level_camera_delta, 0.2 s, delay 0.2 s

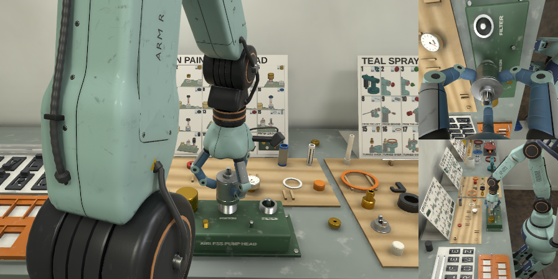R 36 404 583, 0 100 2, -57 2 -82, 41, tips 0 -31 133, 24 14 132, -24 14 132. Base. Camera 501, 0 45 89, 100 0 0

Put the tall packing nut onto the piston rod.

R499506501500574500485t500509496i489493495m513494494
